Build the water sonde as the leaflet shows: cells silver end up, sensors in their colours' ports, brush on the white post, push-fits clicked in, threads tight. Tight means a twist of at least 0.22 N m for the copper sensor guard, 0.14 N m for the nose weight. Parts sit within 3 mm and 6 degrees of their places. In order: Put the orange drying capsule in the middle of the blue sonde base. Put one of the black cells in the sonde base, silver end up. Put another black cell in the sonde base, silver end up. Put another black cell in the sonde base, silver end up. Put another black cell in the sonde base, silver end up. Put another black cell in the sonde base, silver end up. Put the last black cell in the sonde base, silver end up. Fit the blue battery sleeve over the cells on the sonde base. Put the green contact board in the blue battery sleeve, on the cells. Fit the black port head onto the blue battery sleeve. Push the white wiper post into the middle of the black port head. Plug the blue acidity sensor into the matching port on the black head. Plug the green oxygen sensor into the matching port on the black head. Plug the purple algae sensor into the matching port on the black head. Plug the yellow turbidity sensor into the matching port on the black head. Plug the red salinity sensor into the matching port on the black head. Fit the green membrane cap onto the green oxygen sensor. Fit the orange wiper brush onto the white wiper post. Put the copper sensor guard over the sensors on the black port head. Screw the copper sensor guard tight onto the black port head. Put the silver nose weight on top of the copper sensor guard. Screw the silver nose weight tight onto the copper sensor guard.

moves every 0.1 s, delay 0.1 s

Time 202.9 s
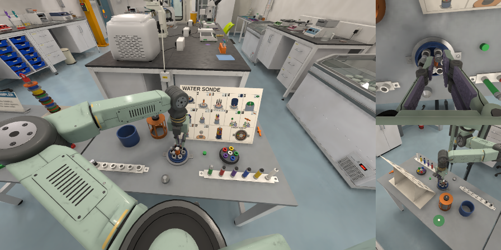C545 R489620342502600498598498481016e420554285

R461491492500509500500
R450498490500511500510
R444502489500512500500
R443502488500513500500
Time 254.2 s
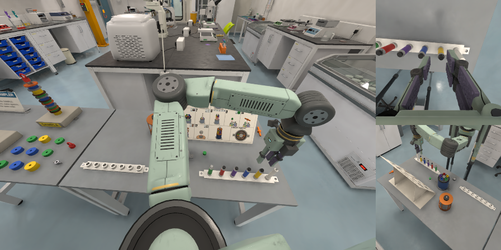C545 R581611308499600500600501497030e494552331

R534510490500504499500
R520513495500502499500
R507509499
hold
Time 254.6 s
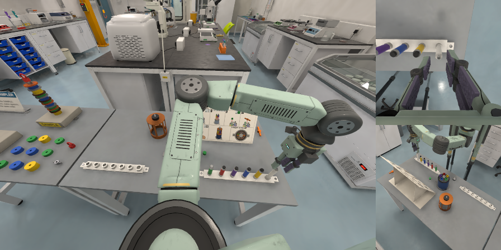C545 R591615305500600500600500493030e505553331

hold
hold
R499507500
R499513500500501500500
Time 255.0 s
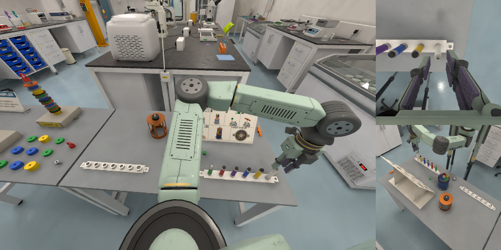C545 R591616305500600500600500493030e504554331

R499517501
R500516501
R500514500
R500511500
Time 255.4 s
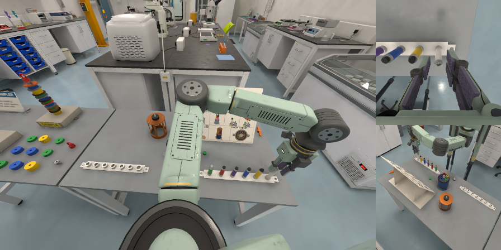C545 R591622305500600500600500492030e505557332

R500508500
R500505500
hold
hold
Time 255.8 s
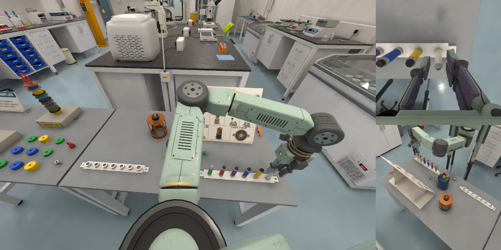C545 R591625306500600500600500492030e505558332

R500500500500500500470
hold
hold
hold
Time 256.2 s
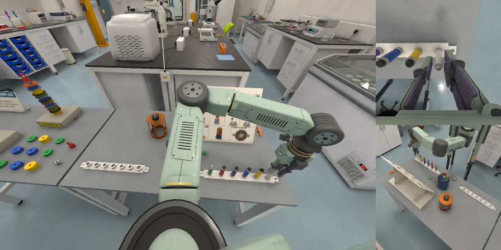C545 R591625306500600500600500492014e505558332

hold
hold
hold
hold
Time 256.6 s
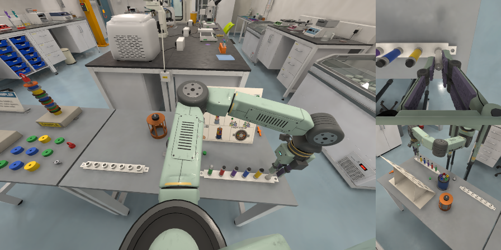C545 R591625306500600500600500492012e505558332

R500498500
R500490500
R500479500
R500465500
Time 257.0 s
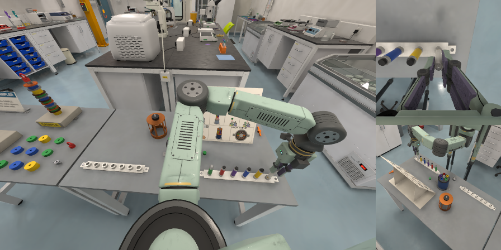C545 R591619305500600500600500492012e504556332

R499455500
R494455502e494483495
R486463504
R471476509
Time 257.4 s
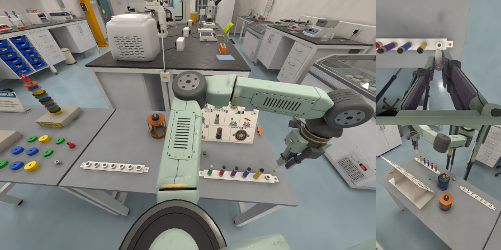C545 R588604306500600500600500492012e501549330

R457487513
R449493515
R448494515
R448494515e447508492
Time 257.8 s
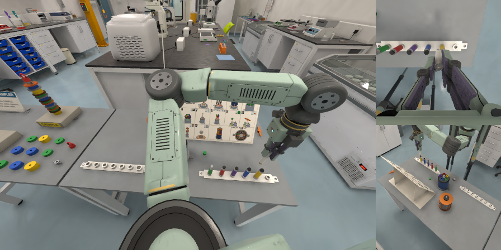C545 R569599312501600500600499492012e480548328

R447493516e448510489
R447494516e449510485
R446494516e449510481
R447494515e451508478
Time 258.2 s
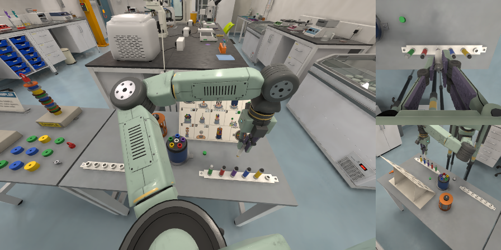C545 R547596318501600500600499492012e458553322

R446493516e449496468
R447493516e454496466
R446493516e457495462
R447493516e460495460
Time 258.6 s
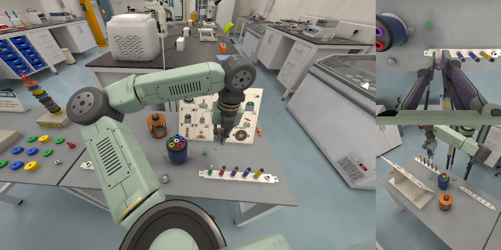C545 R525593325501600500600499492012e439552309

R447493516e465497461
R447493516e469494459
R447493516e473497462
R449494515e478501467
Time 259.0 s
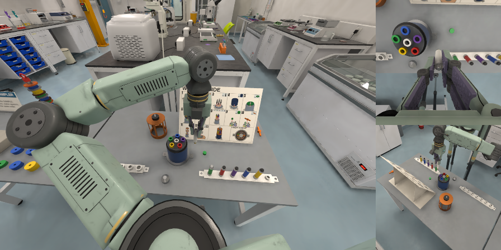C545 R501590332501600500600499492012e425551292

R454497514e483495467
R467504510e489495475
R481509505
R492509503
